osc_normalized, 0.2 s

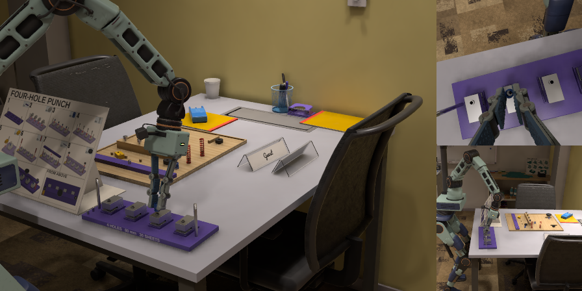R 326 -342 84, -31 -3 -95, -11 99 1, 14. Base. Camera -712 -1403 762, 72 60 -34, 63 -78 -2

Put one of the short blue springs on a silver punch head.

[0.002, -0.003, -0.009, 0.000, 0.000, 0.000, 0.89, 0.000, 0.000, 0.000]
